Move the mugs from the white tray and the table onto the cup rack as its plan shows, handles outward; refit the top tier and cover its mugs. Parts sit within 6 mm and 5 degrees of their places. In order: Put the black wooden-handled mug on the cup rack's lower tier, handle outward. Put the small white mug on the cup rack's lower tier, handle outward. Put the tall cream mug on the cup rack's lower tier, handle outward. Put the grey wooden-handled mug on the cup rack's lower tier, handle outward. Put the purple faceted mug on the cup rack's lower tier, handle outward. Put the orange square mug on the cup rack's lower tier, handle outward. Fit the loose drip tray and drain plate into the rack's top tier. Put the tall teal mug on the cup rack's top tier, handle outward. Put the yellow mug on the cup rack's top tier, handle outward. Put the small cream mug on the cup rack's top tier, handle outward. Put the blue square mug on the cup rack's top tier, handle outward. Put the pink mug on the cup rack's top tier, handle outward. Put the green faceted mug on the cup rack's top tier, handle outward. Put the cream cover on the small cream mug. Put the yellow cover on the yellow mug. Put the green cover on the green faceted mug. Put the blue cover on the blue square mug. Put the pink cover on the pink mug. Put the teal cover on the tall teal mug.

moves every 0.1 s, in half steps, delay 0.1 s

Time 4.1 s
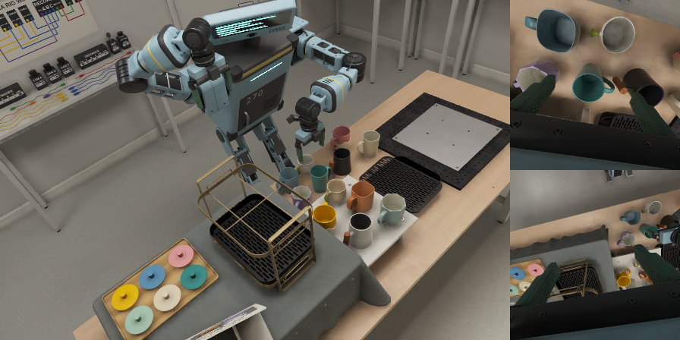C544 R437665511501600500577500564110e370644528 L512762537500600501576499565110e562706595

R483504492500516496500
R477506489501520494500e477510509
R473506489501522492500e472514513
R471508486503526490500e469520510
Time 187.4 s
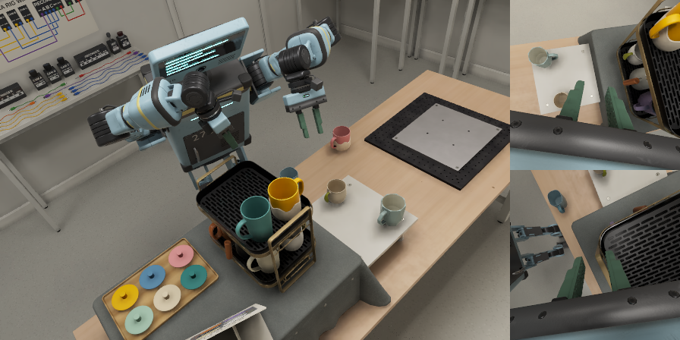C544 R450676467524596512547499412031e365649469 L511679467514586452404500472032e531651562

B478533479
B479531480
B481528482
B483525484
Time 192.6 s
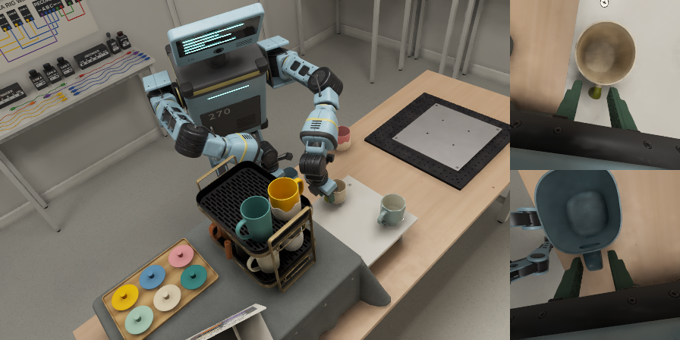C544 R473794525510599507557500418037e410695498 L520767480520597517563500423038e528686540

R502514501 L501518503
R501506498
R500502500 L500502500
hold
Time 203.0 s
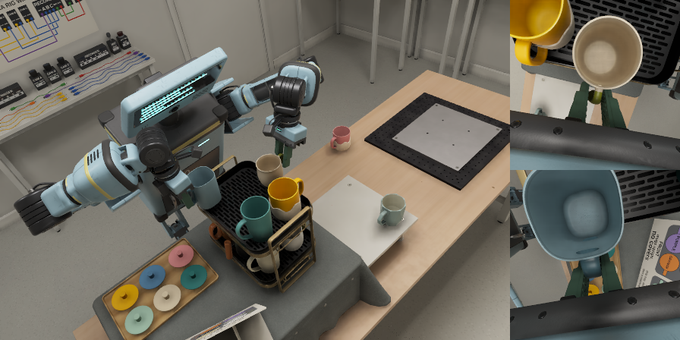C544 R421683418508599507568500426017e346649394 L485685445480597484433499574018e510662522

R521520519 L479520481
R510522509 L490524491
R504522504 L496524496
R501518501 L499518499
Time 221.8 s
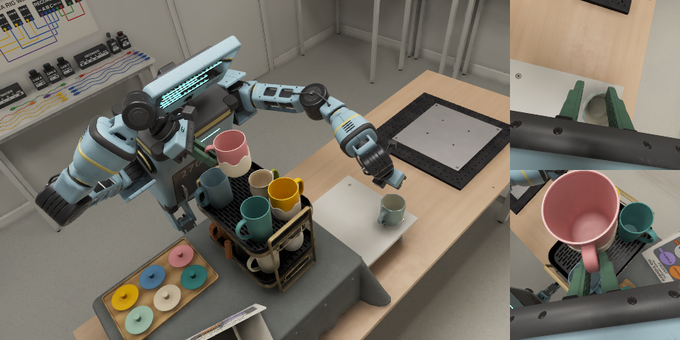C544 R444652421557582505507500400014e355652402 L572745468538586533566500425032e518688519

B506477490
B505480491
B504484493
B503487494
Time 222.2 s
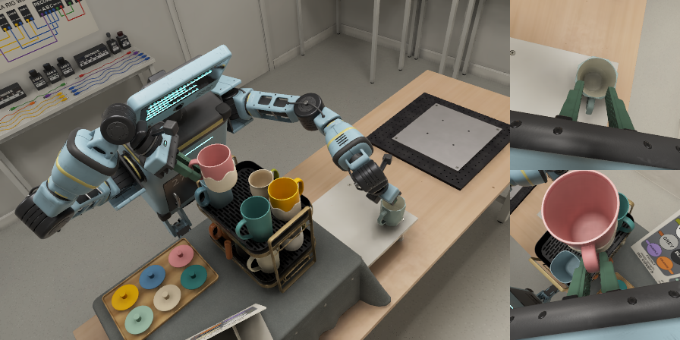C544 R436652411557582503504500400014e346652394 L566745454539586532564500423032e512688506

B503490496
B502493497
hold
hold
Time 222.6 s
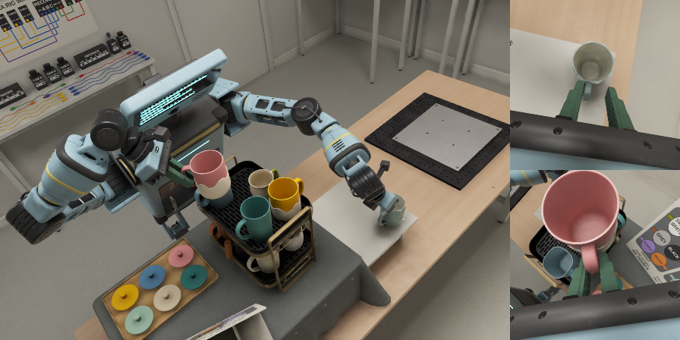C544 R433652407557582502503500400014e341652390 L563745448539586532563500422032e510688501

hold
hold
hold
hold
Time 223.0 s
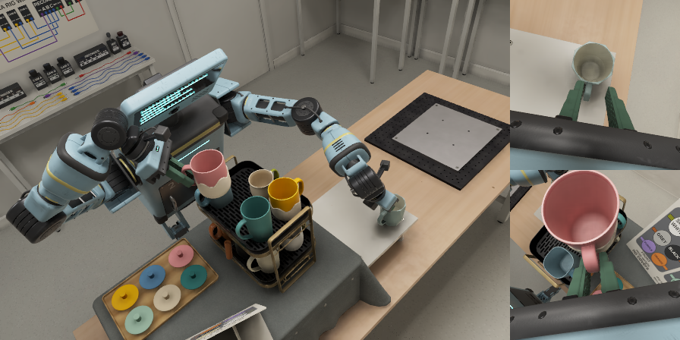C544 R433652408557582502503500400014e341652390 L563745449539586532563500422032e510688501

hold
hold
R497510495500494500500
R491524484500484500500
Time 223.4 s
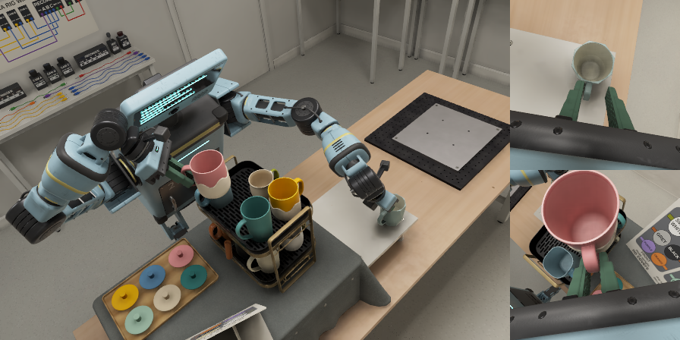C544 R433652408557582502504500400014e341652390 L563745449539586532563500422032e509688500

R483542468500470500500
R476560457500458500500
R469578448501448501500
R463588440501440501500
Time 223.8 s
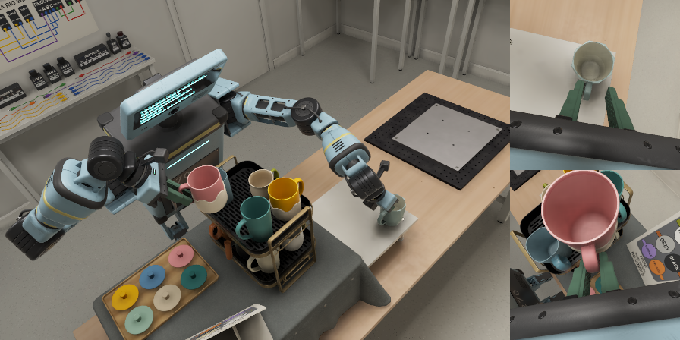C544 R429663400555582516529500404014e338661385 L563745449539586532563500422032e509688500

R464584444500442500500
R469570454499452501500
R478550467499466501500e495526493
R488530481500480500500
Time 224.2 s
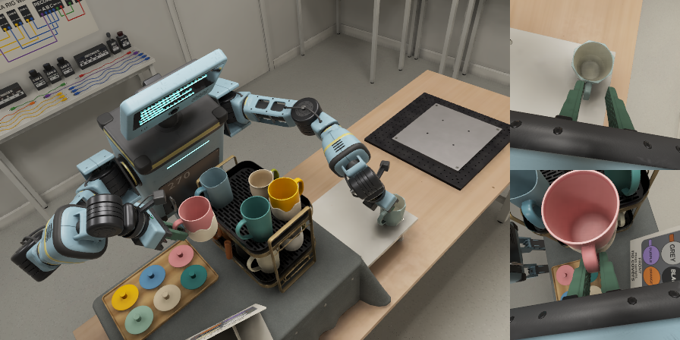C544 R421680389544583536563500423014e334675380 L563745448539586532563500422032e510688500

R494512492500490500500
hold
hold
R500500500
L500502500
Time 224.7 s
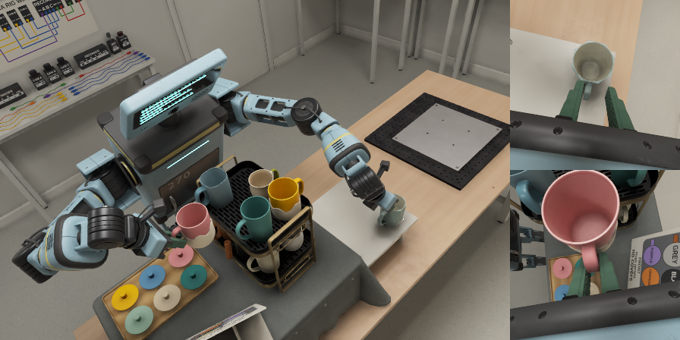C544 R420683387541583538568500427014e334677380 L563745449539586532563500422032e509688500

L497512500
L496528499
L493552499
L490570499
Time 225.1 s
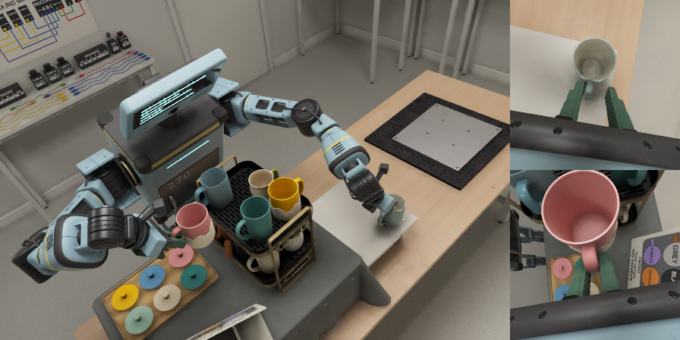C544 R420683387541583538568500427014e334677380 L562751448539586532563500422032e510691500

L492574500
L493566502
L497552503
L503538503
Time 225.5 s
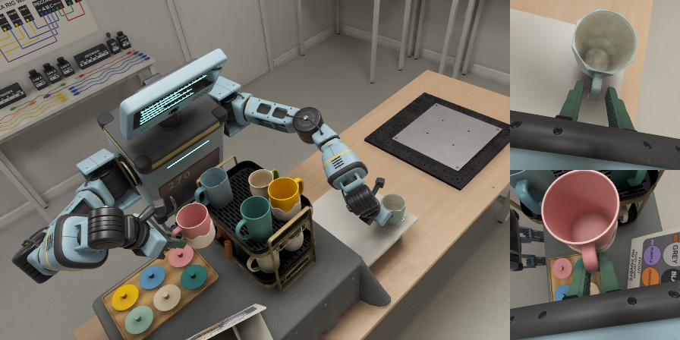C544 R420683387541583538568500427014e334677380 L560764449539586532563500422032e510697500

L503526503499498501500
L503516503
L501508501
hold
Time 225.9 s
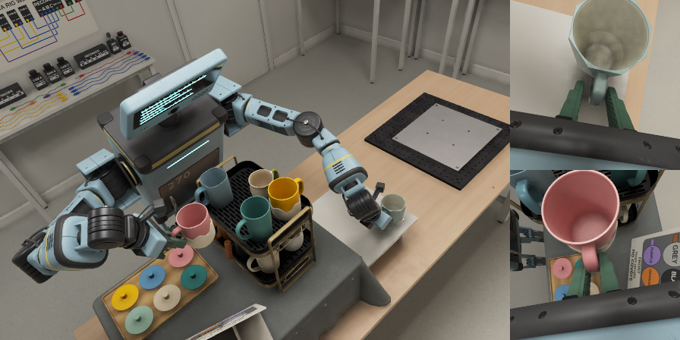C544 R420683387541583538568500427014e334677380 L561769449538587532564500423032e509701499

hold
L500500500500500500467
hold
hold
hold
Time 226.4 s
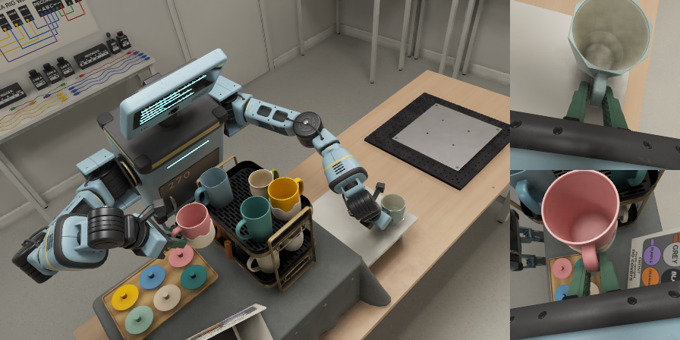C544 R420683387541583538568500427014e334677380 L561769449538587532564500423014e509701499

hold
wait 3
L500492500
L500484500
R500498500 L496466502499506499500
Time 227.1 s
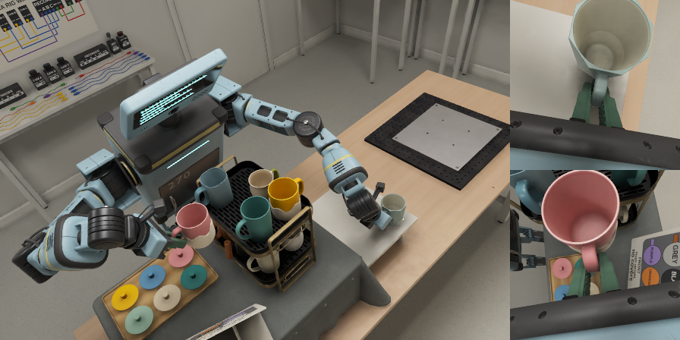C544 R420683387541583538568500427014e334677380 L561768449538587532563500423012e509700499

L490450505501514499500
L485436508501526499500
L474432511500540500500
L463434518500554500500
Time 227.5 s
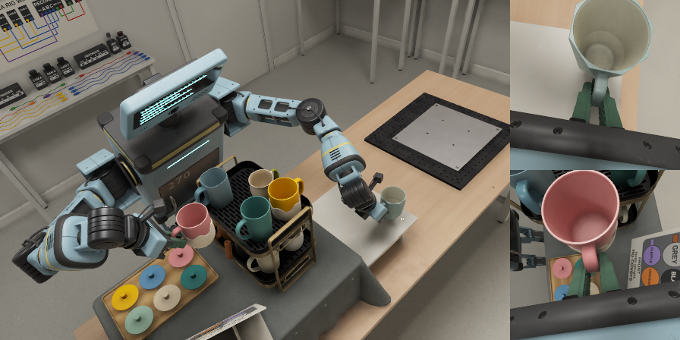C544 R420683387541583538568500427014e334677380 L559757450543586526551500414012e513693506

L456438520500564500500
L453442520501568501500e518454591
L451442518501568501500e511458590
L449442519501568501500
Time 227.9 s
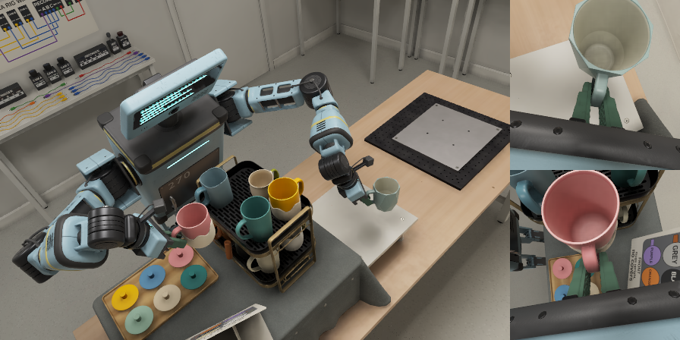C544 R420683387541583538568500427014e334677380 L549744454550587503505500400012e519681526

L449440519500570500500
L449442519500570500500
L449442519500568500500
L446442519500568500500
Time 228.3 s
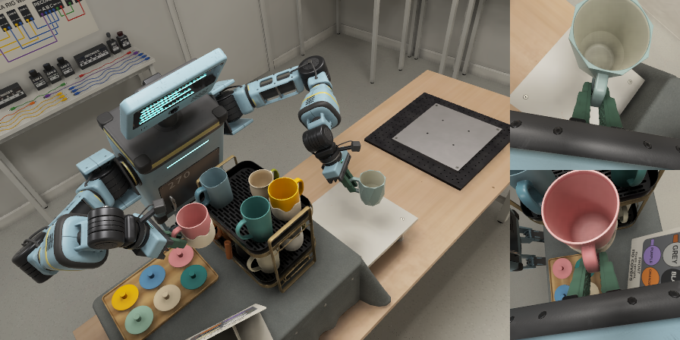C544 R420683387541583538568500427014e334677380 L536729459543587474449500414012e519677549

L444442520501568501500e490496574
L443440522500570500500e488500564
L443440522500570500500e489506557
L445440523500568500500e488502546
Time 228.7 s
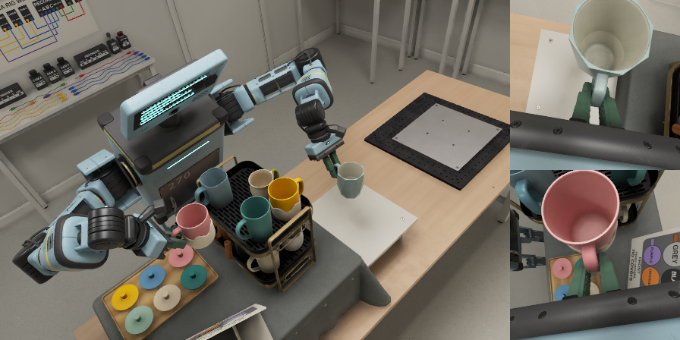C544 R420683387541583538568500427014e334677380 L523717464524587456413500451012e517677564

L443440525501568501500
L442442523501570501500
L441442525500570500500
L442440526500568500500
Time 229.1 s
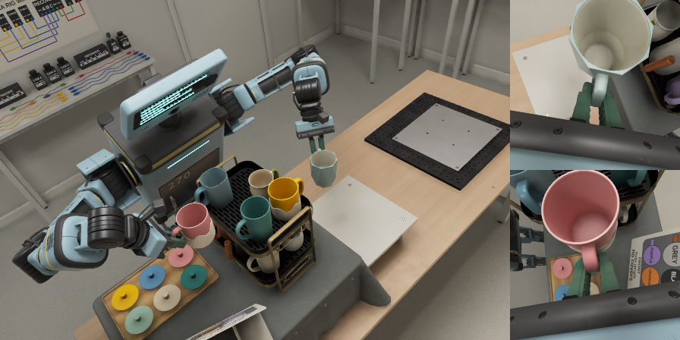C544 R420683387541583538568500427014e334677380 L512706468503587451400500495012e516677569

L442440529501568501500
L442440529501568501500e498484493
L442442529500570503500e498478487
L449446527500562503500
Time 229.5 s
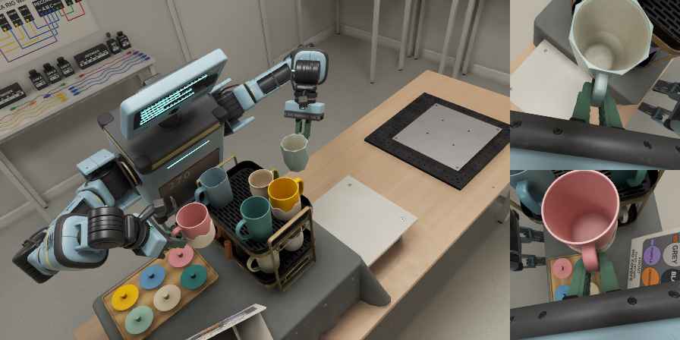C544 R420683387541583538568500427014e334677380 L499693475478587456411501545012e515676570

L457454524500552500500
L470468516500538500500
L481480510501524501500
L492490503
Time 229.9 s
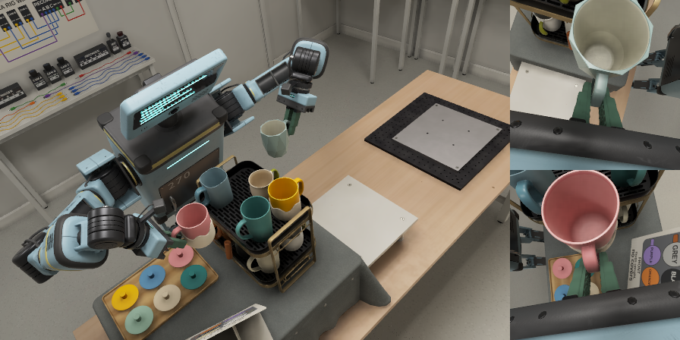C544 R420683387541583538568500427014e334677380 L491684480464587466432500573012e515672566

L497496500
L500500500499500501500
hold
hold
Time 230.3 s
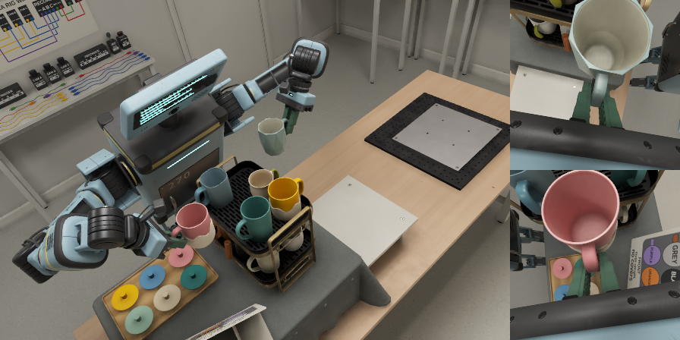C544 R420683387541583538568500427014e334677380 L491684480463587467434500575012e515672565

R506498505 L494500495
R513496512 L485500487
R524496524 L474500475
R534496533 L464500465
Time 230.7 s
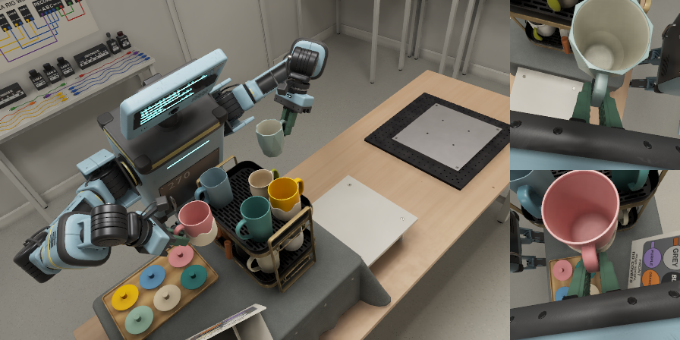C544 R422682389541583538568500427014e335677380 L488684478463587467434500575012e515671564

R542496540 L454500459
R548496543 L451498456e496472462
R549498544 L449498455
R548500545e536484505 L449500455
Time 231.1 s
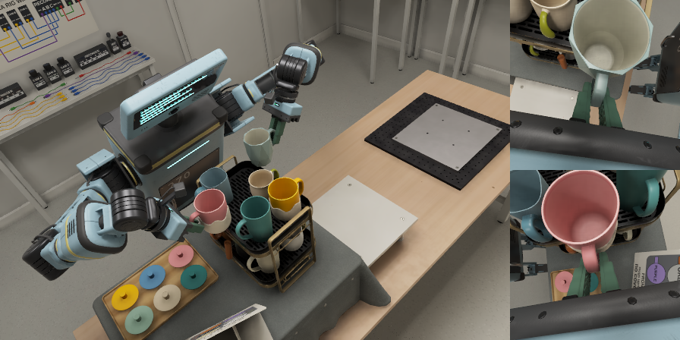C544 R433681399541583538568500427014e344674380 L477684468463587467434500575012e515665554

R546504541 L451502456
R542506537 L455504460
R531514528500500497500 L467512471
R519522517 L478520480
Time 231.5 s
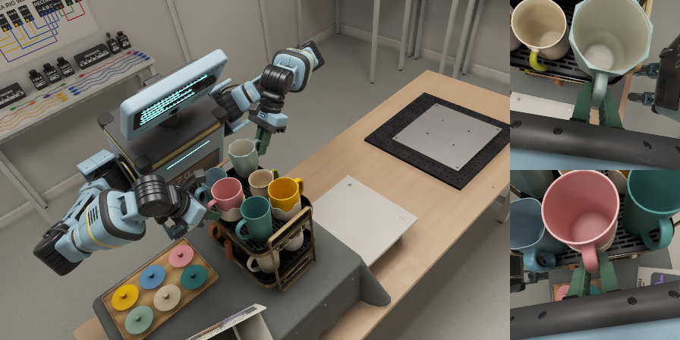C544 R442683407541583538568500427014e351672381 L468685459463587467434500575012e514662545

R508524509 L488524489e501502493
R504522504500500500500 L494524498e501502501
R501516501 L497518500
R500510500 L500512500
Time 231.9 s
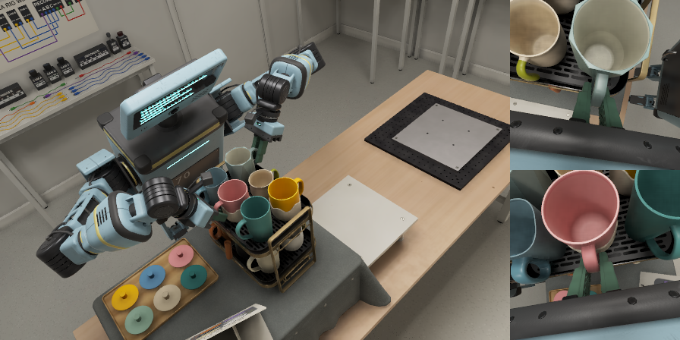C544 R444688408542582538568499427014e351674380 L466690458463587467434500575012e514662544

hold
hold
hold
R500502500 L500502500
R500506500 L500504500
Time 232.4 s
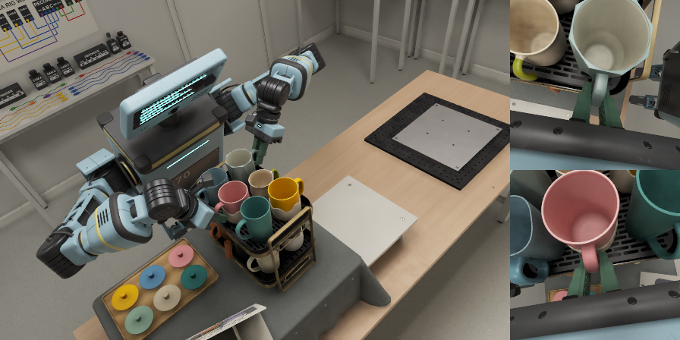C544 R444689408542582538568499427014e351675380 L466691458463587467434500575012e515663544

L500504500
R500502500501500501518 L500502500501502501519
hold
R500500503500500500500
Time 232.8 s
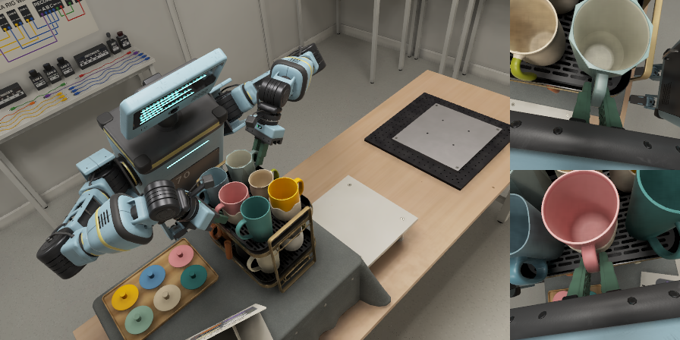C544 R444690408541582539568500427021e351675380 L466692458462587468434499575019e515663544

hold
R499500499
R496496496 L501496501
R493490493 L506492505
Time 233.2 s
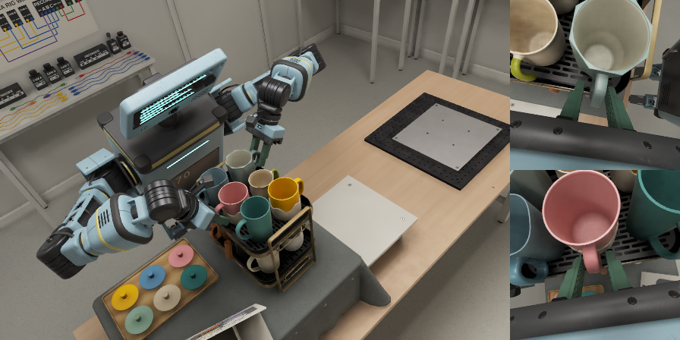C544 R443690408541582538568500427032e351675380 L466692458462587468434499575031e515663544

R484478485 L513482512
R475470477 L521474519
R460468467 L534468525500498500500
R448476459501498499500 L549466533500496500500
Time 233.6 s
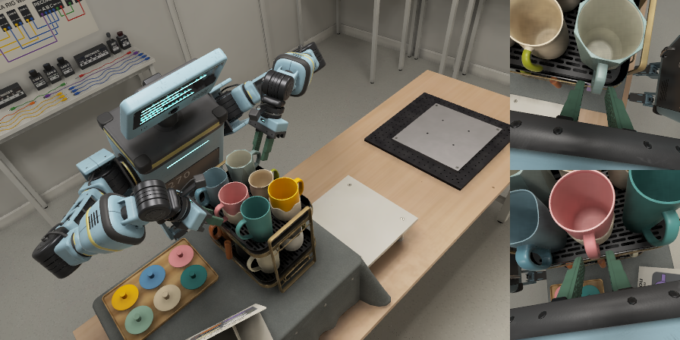C544 R439685404542582538568500427032e349674380 L470687461462587468434499575031e515663546

R437504460504496496500 L566476534499490501500e500512548
R428538463505494497503 L581490532497484503500
R425570470507492495500e412548499 L595512526497478503500
R422592476507492495500 L604528518496472502500
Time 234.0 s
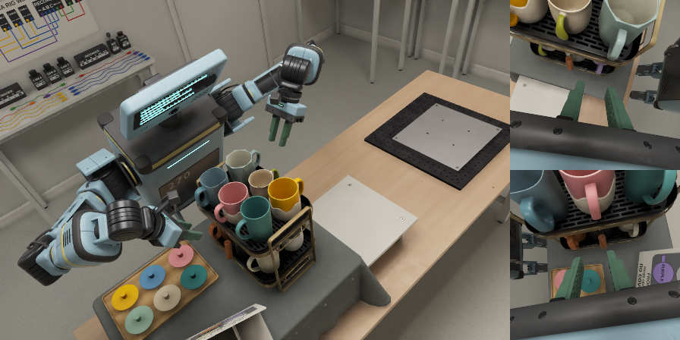C544 R425688396543580542570500429035e336679379 L485683468464586463428499569031e515667556

R421604478508492494500 L611540513495468503500
R421604478508490494503 L610544512495468503500
R421602478508490494500 L597540511495470503500
R422602479508492494500 L580532510496474502500
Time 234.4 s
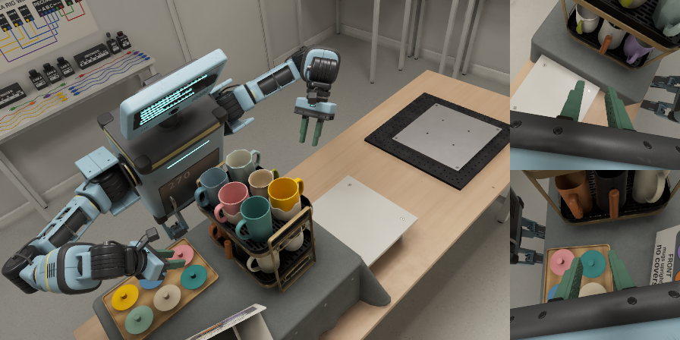C544 R408710391543575549575500434038e316692382 L509692471472583452414499550031e516676566

R430590483507492495500 L554522505497482500500e497512519
R437578484505492497500 L534514504499490499500e498502509
R455556487503494497500 L517506502
R475536491501498499500 L506502500500498500500
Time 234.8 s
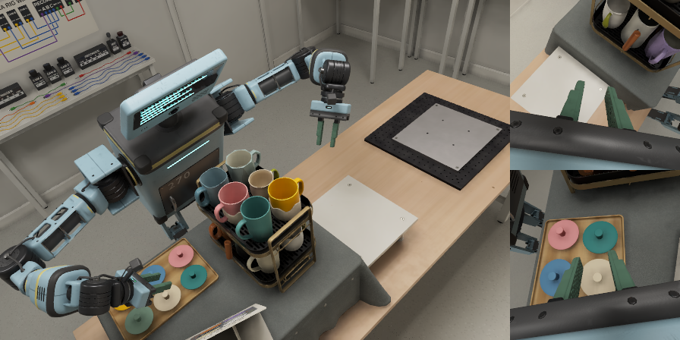C544 R393729387544571555578500438038e301699388 L519696472477582447408500540031e516680570

R490516496
R496504499
hold
R500500500
R500502500
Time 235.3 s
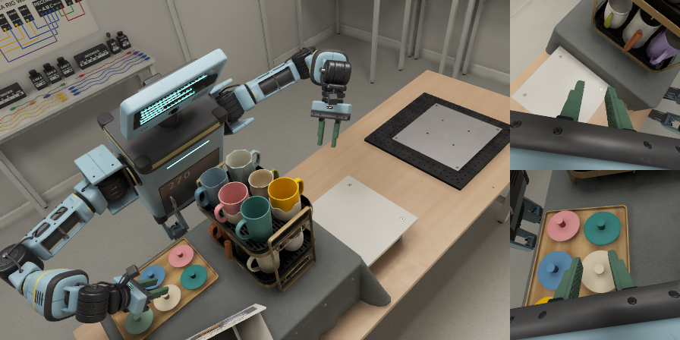C544 R391732386544571555579500438038e299699390 L520696472477582447408500540031e516680570

R501510501
R501520501
R501532501
R501540501503498500500
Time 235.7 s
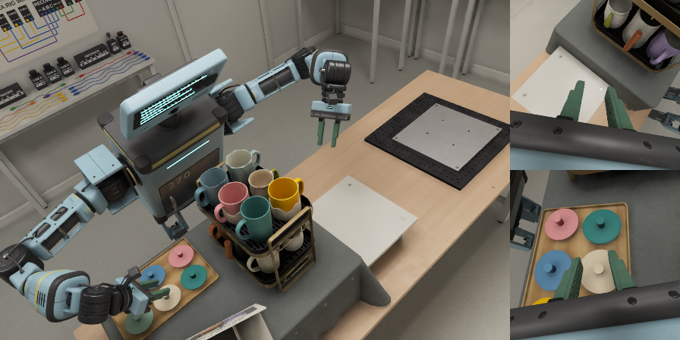C544 R391735386544571555579500438038e299700390 L520696472477582447408500540031e516680570

R501540501
R500534500500500500500
R499522501
R499512501
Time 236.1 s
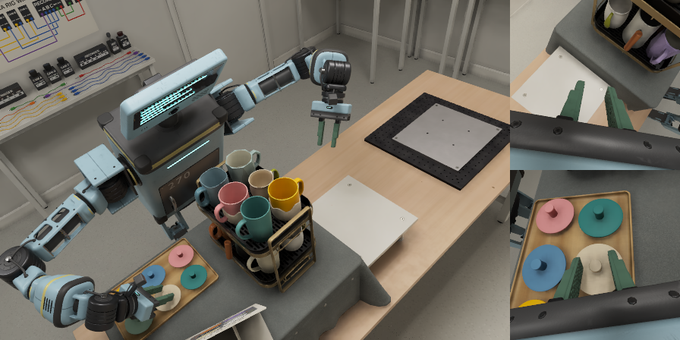C544 R391743386543570556579500439038e299701390 L520696472477582448408500540031e516680570

R500506500
hold
hold
R500500500500500500462
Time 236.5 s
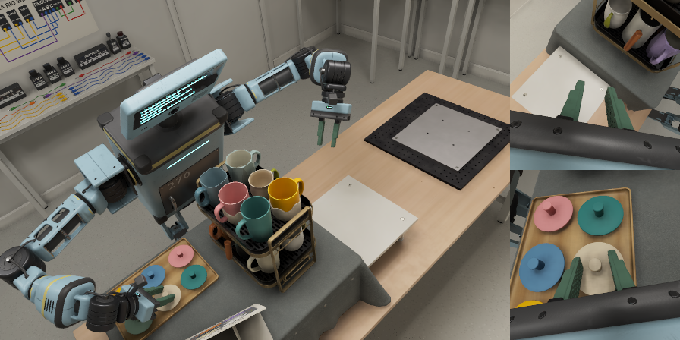C544 R391744386543571556579500439038e299702390 L520696472477582447408500540031e516680570

hold
hold
hold
hold
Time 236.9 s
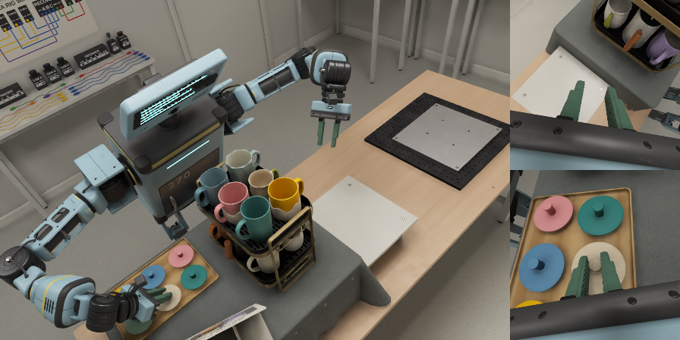C544 R391744386543571556579500439017e299702390 L520696472477582447408500540031e516680570

hold
R500494500
R501482501
R504460504
R510438506500502500500
R522416511e514480491
